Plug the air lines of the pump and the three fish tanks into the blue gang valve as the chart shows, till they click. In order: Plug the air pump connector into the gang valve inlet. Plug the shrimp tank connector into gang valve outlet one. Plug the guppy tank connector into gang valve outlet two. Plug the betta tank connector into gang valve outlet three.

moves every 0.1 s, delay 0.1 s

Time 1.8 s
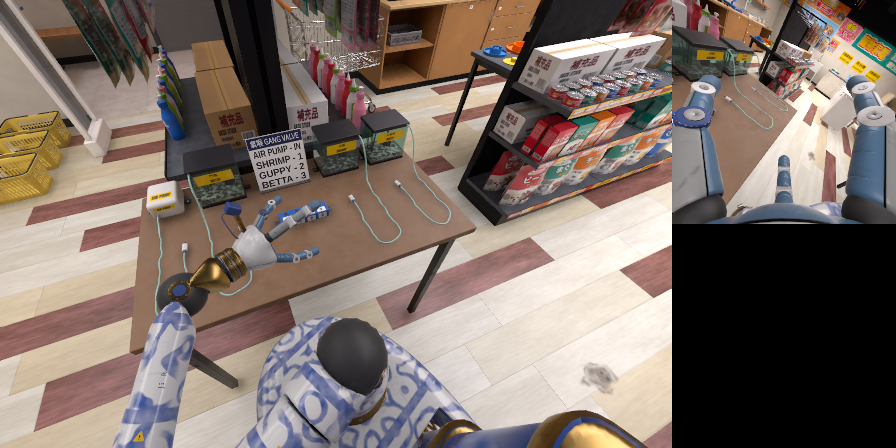C550 R483604343570508571571502430142t500418647i571541647m429541647e447619220

hold
R498503504499498503500t500506500i495497500m505497500e499497500
R494507510496495507500t500512500i490494500m510494500e496491504
R490511516494493510500t500511500i490494500m510494500e493486506
R487513520493491513500t500509499i491495499m509495499e492477506
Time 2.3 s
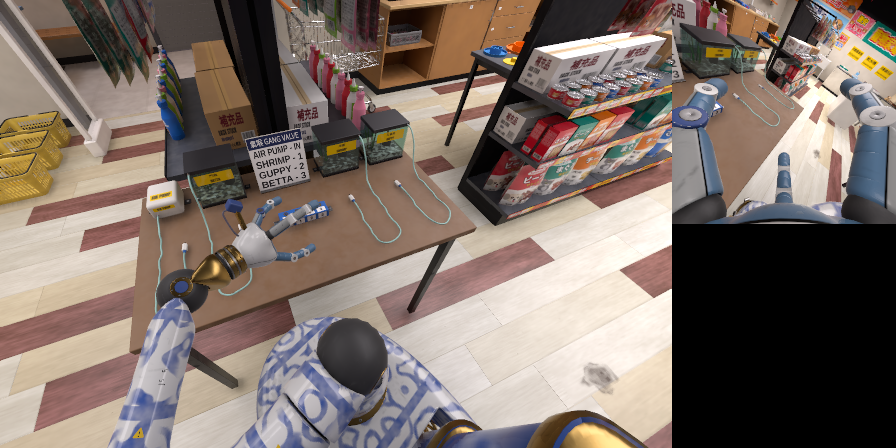C550 R480607347565517574575505433126t500429647i561535647m439535647e445616221

R487514521492489515500t500506500i491495500m509495500e495463505
R487514522492488515500t500505500i490495500m510495500e498450506
R487514522492489515500t500506500i490494500m510494500e500443508
R486515522492489515500t500507500i490494500m510494500e503438515
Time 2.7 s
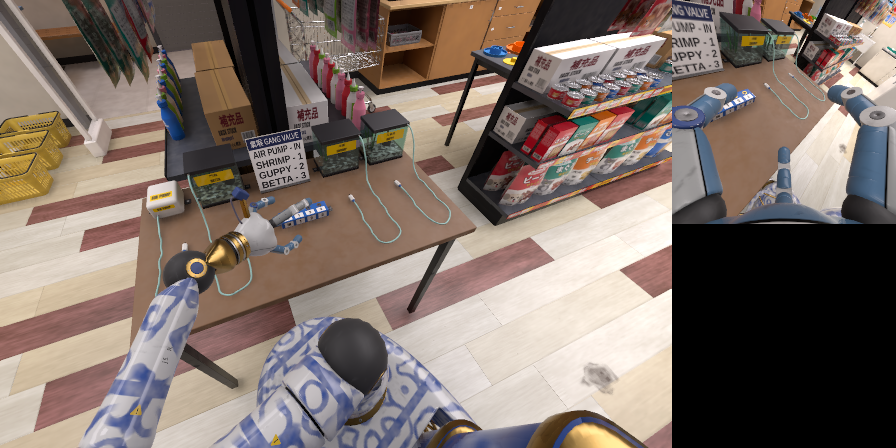C550 R475613356548537580581515444104t500437647i550529647m450529647e443598225

R486515522492488515500t500508500i490494500m510494500e508432519
R486515521492488515500t500508500i490494500m510494500e515427525
R486515521493488515500t500508500i490494500m510494500e522423533
R485515522493488516500t500508500i490494500m510494500
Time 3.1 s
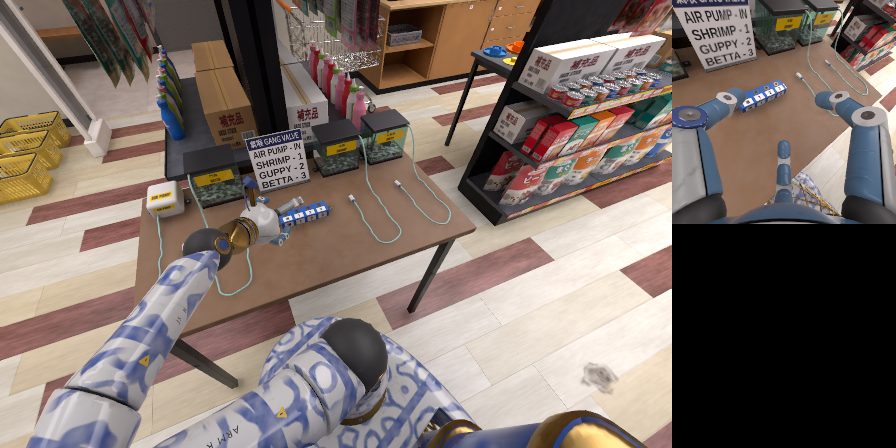C550 R469620366526553581585527455079t500447647i538522647m462522647e448570235

R487513520493489514500t500508500i489494500m511494500
R489511517493491512500t500511500i489494500m511494500
R492508510496494508500t500512500i495497500m505497500
R496503505t500512500i495497500m505497500
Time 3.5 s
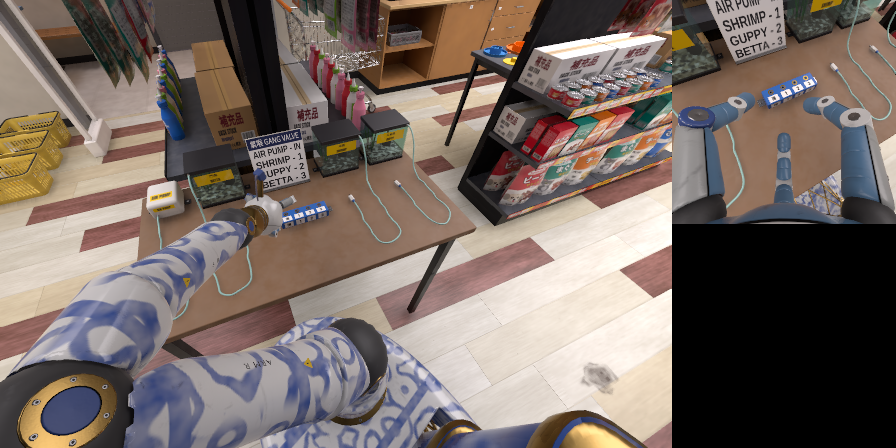C550 R464626373508563578584537461053t500459647i527516647m473516647e460547253

Rt500512500
R500499500500499501500t500504499i492495498m508495498
Rt500514495i480488491m520488491
Rt500502500i499500500m501500500
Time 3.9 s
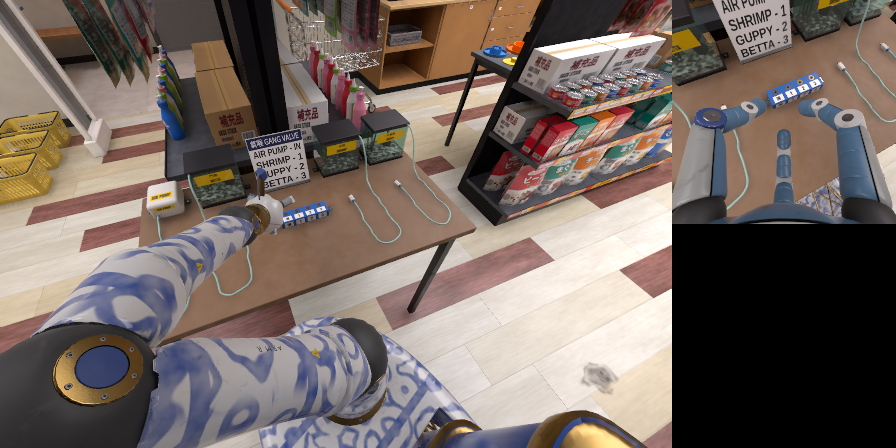C550 R464626373506563578584539463031t500471645i518510644m482510644e462545254

Rt500501501i507504502m493504502
R500501500
R500503502500500499500
R499505505502500499500
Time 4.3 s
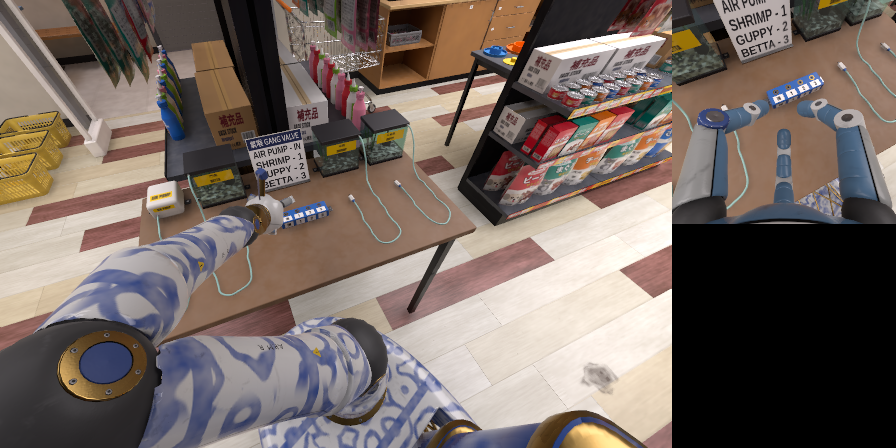C550 R464626374506563578584538463039t500472646i524514646m476514646e461545255

R498509509503499498500
R497513511504498498500
R495517513505497498500
R493520513505497499500e488503527
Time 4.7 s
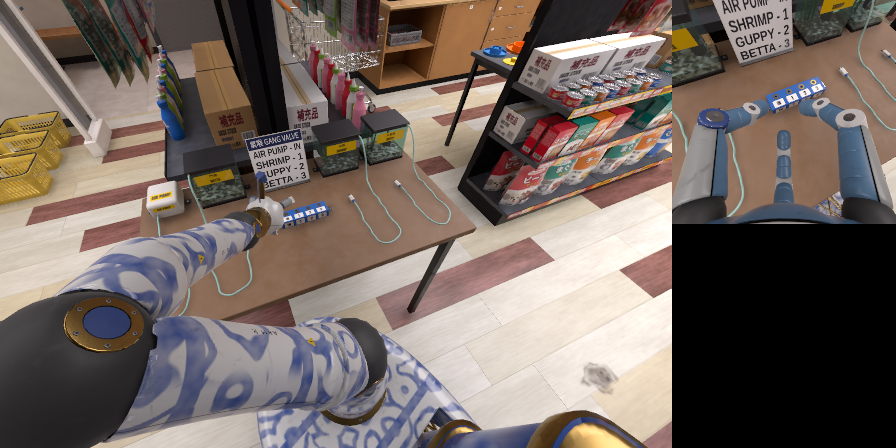C550 R462631378506558581586538467040t500472646i524514646m476514646e458545262

R490523512505496501500
R486525511506495503500
R483525508506494505500e496501540
R480524505505493507500e501499543
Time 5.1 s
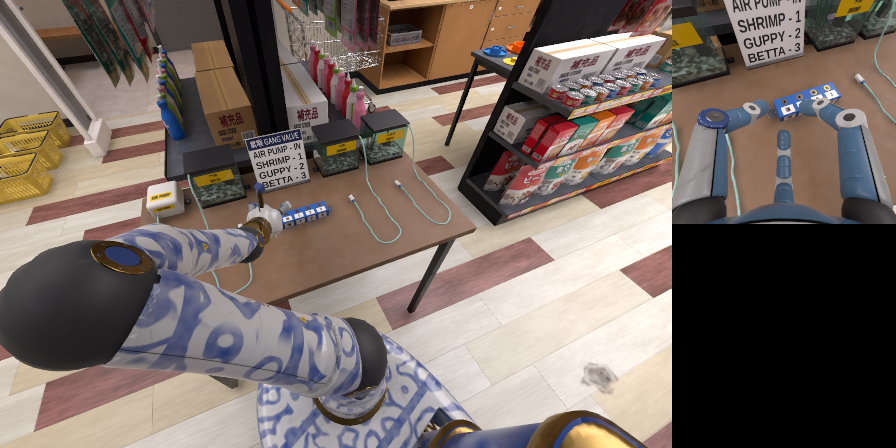C550 R457641383500550587587543475040t500472646i524514646m476514646e453547276

R477520502505492510500e505498543
R474515499505492513500e507498542
R472509497504493516500e510498540
R472502495504494517500e513498537
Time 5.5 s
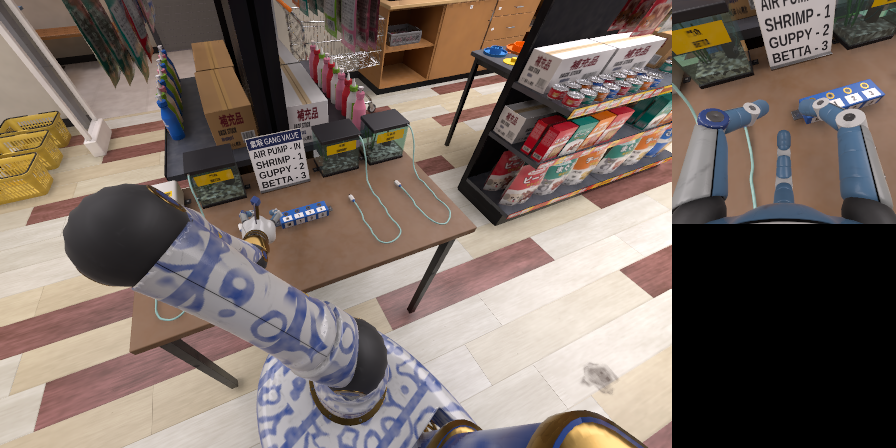C550 R446647384484542590580558488040t500472646i524514646m476514646e455548293

R473496494505494518500e514498534
R475491495505495518500e515499530
R479488496504496516500e514499525
R483487496504497514500e512499519
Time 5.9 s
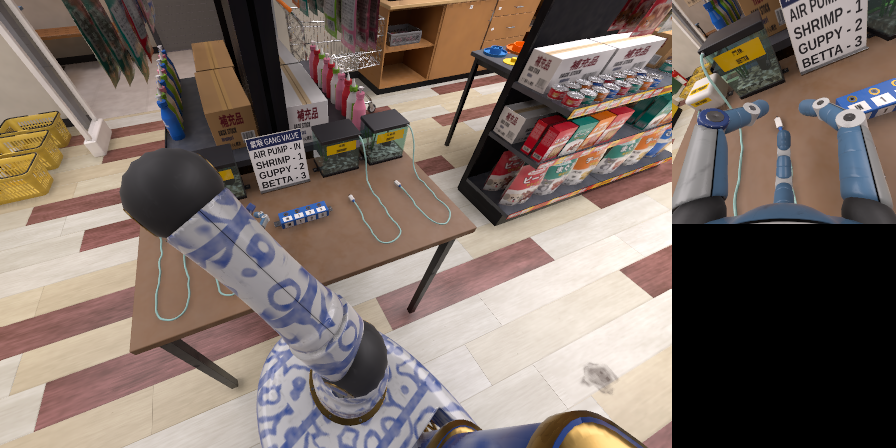C550 R435643382470529591565576497040t500472646i524514646m476514646e460547305

R488487496503497511500e511499514
R492490498502498508500e507500510
R496494499502499505500e503500506
hold
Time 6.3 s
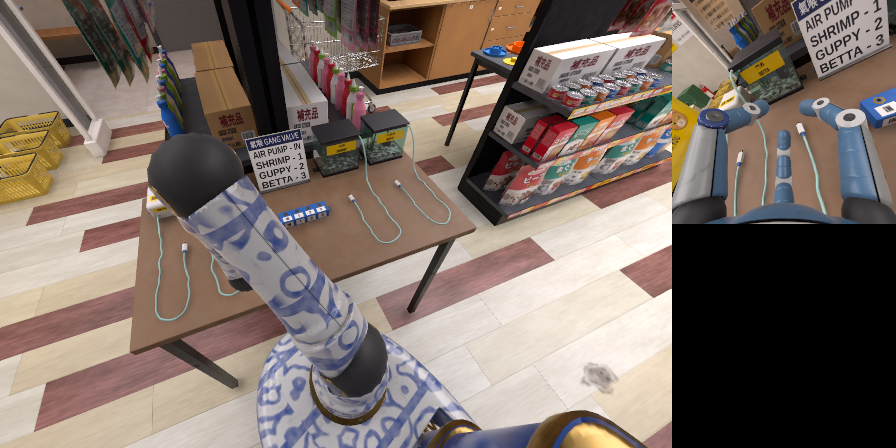C550 R431639381465522591555583502040t500472646i524514646m476514646e463547309

hold
hold
hold
R496501500
R488503500500501502500e497505507
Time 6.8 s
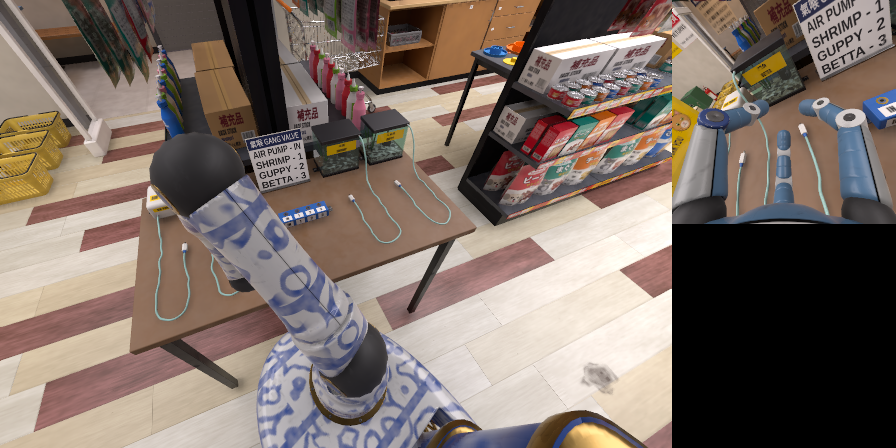C550 R431639381464521591555583502040t500472646i524514646m476514646e463547309

R479507500500502503500e495511514
R472510499500503505500e494516520
R466513497499505506500e493520524
R463514495496508508500e494524528
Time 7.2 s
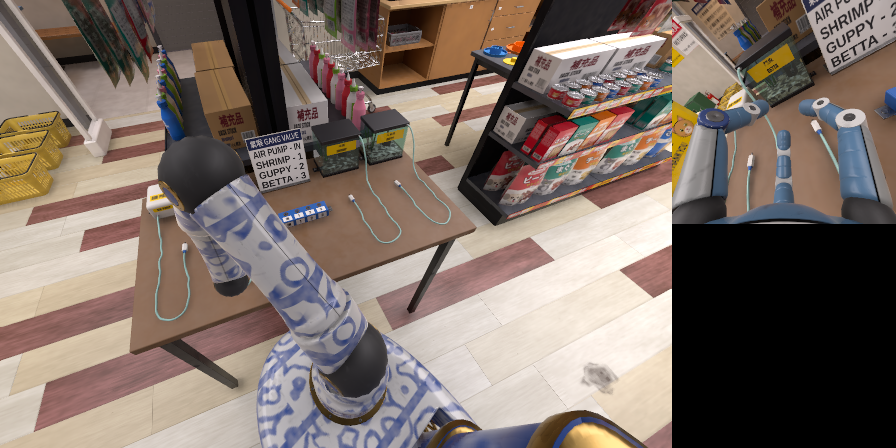C550 R420643380468519593550587499040t500472646i524514646m476514646e460553317

R465514494493511509500e497526531
R469513493491514509500e501527532
R475511493488516509500e504528532
R481508494486517509500e507526530
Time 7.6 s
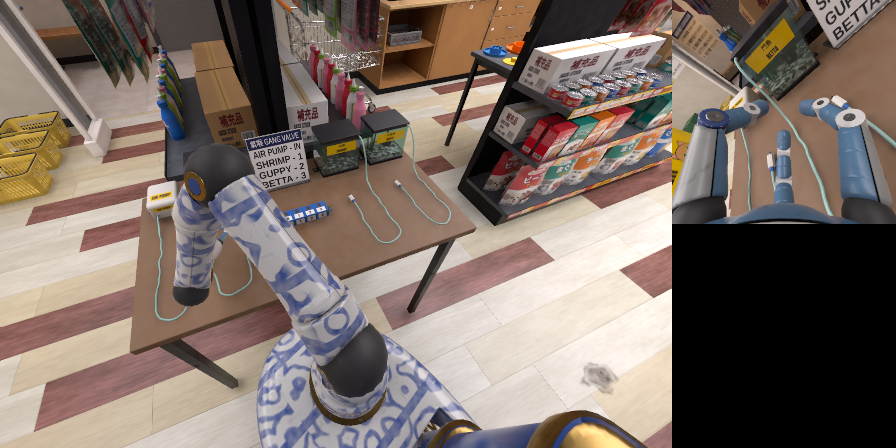C550 R407649378484528595536591480040t500472646i524514646m476514646e460564329

R487505496486516508500e509523526
R491503497487513506500e509519521
R495501498489510504500e508514516
R498500498493506503500e506508510
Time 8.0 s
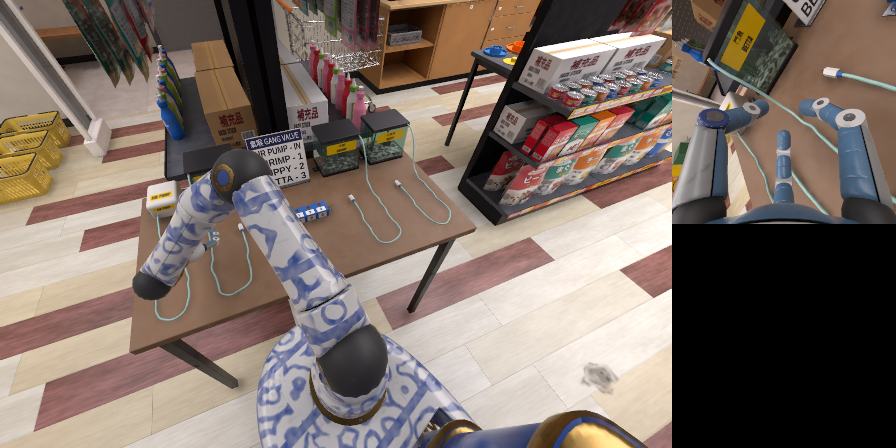C550 R404651377499544590521588457040t500472646i524514646m476514646e464573338

R499500499497502501500
hold
R500499500500500500500
hold
R500500500
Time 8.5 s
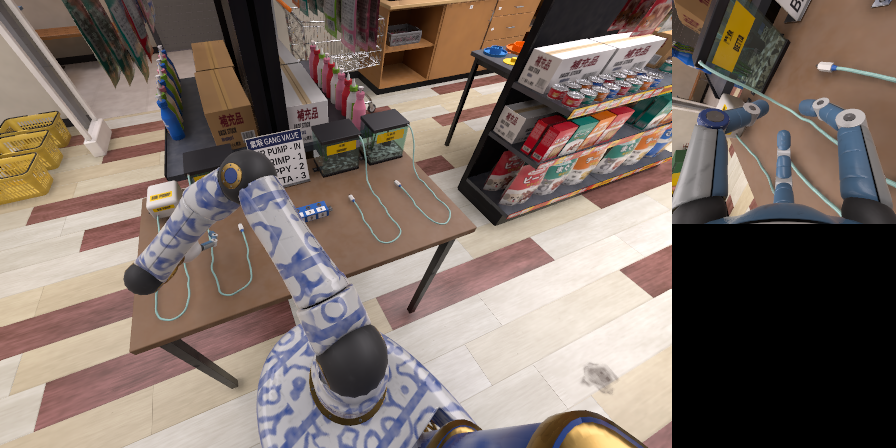C550 R404651376501547588519587454040t500472646i524514646m476514646e464573339

R496503498498499502500
R492505496496497504500
R485509493492494508500
R479513490489492511500
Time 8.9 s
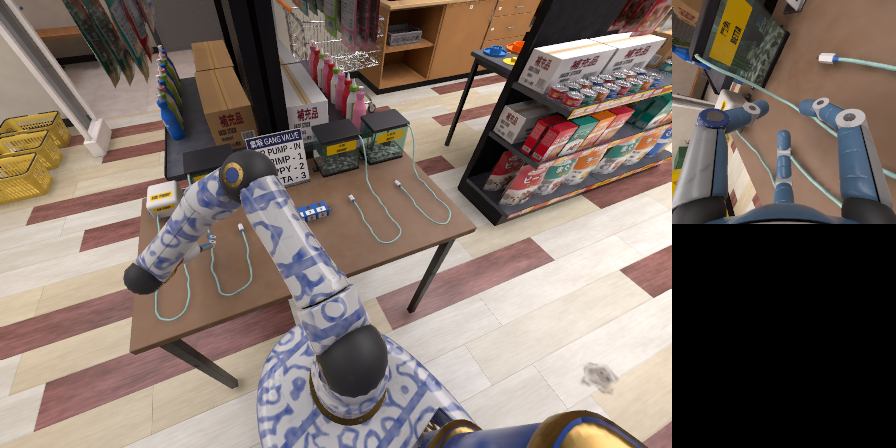C550 R400654375494552585516585450040t500472646i524514646m476514646e465574341

R477516488488491512500
R477516488488491512500
R481512491490492510500
R487508494492494507500
